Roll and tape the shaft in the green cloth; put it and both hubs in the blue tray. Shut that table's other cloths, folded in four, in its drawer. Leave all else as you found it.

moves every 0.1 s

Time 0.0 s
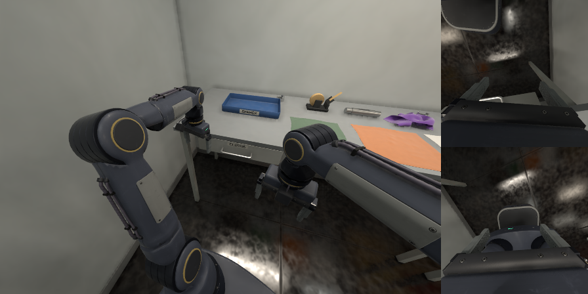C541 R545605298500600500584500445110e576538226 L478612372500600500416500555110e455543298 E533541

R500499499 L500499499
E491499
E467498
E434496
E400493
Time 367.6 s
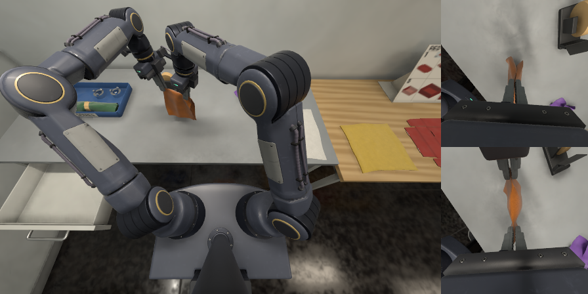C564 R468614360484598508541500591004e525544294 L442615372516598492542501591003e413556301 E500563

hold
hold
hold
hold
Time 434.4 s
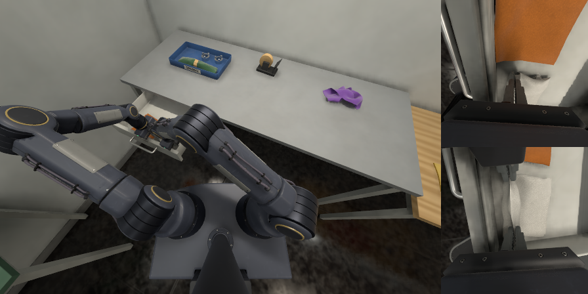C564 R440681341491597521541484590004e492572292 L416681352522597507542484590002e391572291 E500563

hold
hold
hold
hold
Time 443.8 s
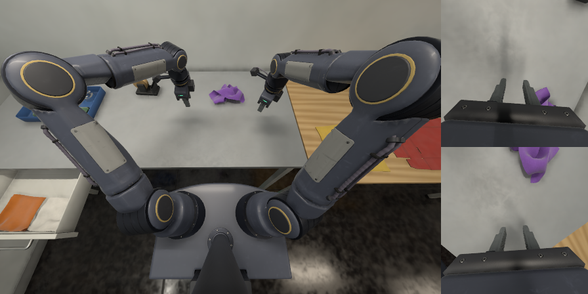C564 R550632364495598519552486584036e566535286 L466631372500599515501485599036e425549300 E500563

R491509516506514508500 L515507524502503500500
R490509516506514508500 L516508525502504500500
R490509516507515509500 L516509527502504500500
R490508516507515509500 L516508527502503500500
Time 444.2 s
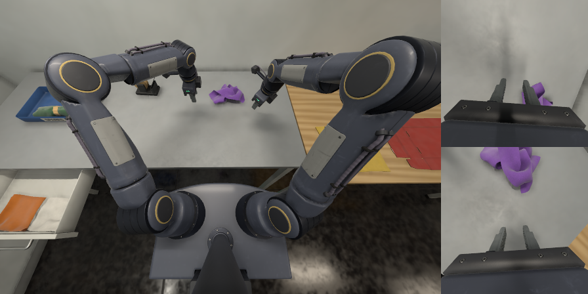C564 R546636371488595529570487570036e564536289 L472635382501599517506483598036e430555310 E500563

R491508515507514508500 L516508526503503500500
R490508516507514508500 L516508526503503500500
R490508516507514509500 L516508526502503499500
R491508516506514508500 L516508525502503499500
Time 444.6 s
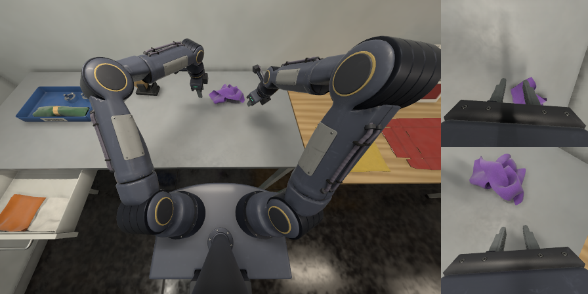C564 R542639378484590541584491553036e562538293 L479639394502598519510481598036e437563318 E500563

R491508516506514508500 L515508525502503500500
R491508515506514508500 L514507523502503500500
R493507513506512507500 L511506518502502500500
R493505510505510506500 L509504514502502500500
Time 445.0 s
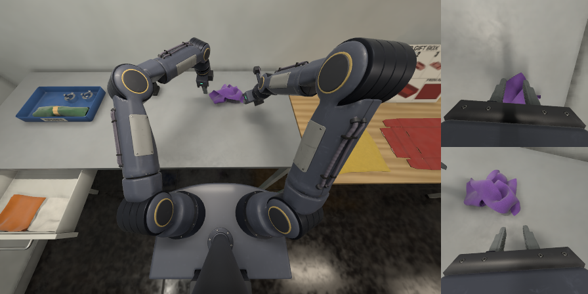C564 R539643385484584551594497535036e559541297 L485642403503598521514479597036e444571324 E500563

R495502507503506504500 L505502510
R497501504502504502500 L503501505
L502500502
hold
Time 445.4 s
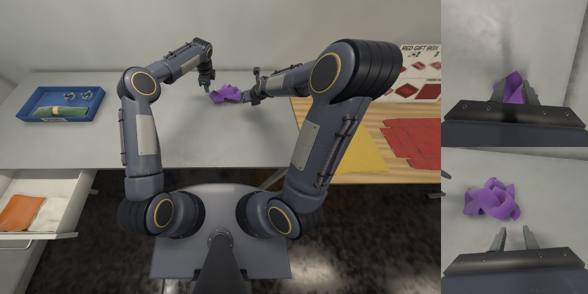C564 R537644387484582555596500528036e557541299 L486643407503598522515478596036e447574326 E500563

hold
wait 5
R501499499
hold
hold
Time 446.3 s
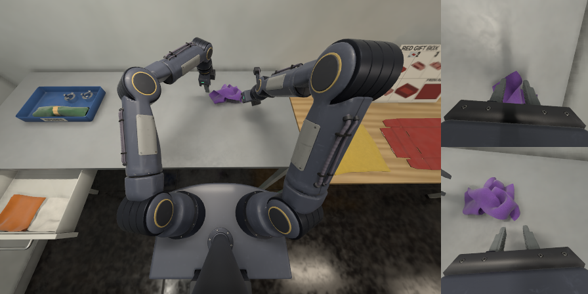C564 R537644387484582555596500528036e557541299 L486643407503597522515478596036e447574326 E500563

hold
R499499500500498500496 L500499499500500500510
R499500500499496499500 L500500499
R500500501498493497500
R499500501497490495500 L500501500
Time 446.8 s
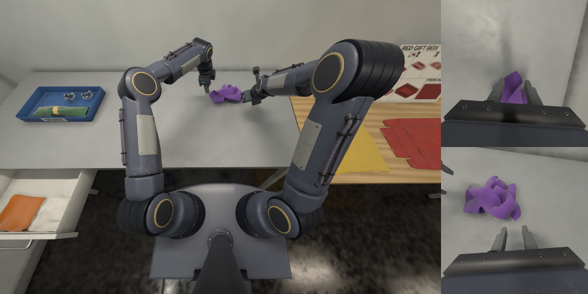C564 R537644388483583553594498533032e559542300 L486643407503598522515478596046e447574326 E500563

R498500503496486494500 L500501500
R499501503494484494500 L501502500
R499501503494483493500 L501502500499500500500
R499501503495483493500 L501503500
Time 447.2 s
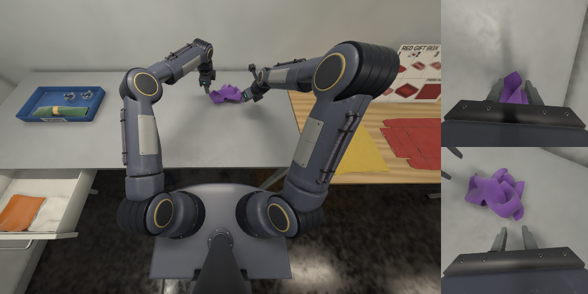C564 R537645389480588542584493553032e561545303 L487644407503598521515478597046e447575326 E500563

R499501504495483493500 L501503501499500500500
R499501504494483493500 L501504501499500500500
R499500504494483492500 L502504501
R500501503495483492500 L501503501499500500500
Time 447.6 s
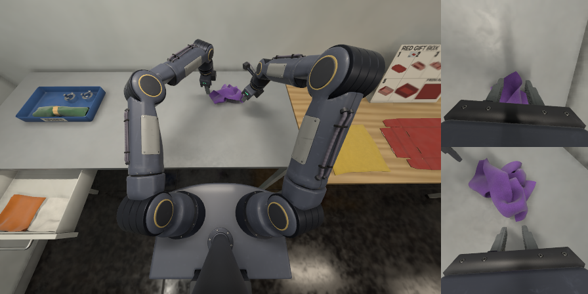C564 R536646391481593530568491573032e562549308 L487646408503598520515480597046e449577327 E500563

R500500503495483493500 L501503501
R500501503495483493500 L501504501499500500500
R499500504495482493500 L502504501498500501500
R500500504494482493500 L502504501
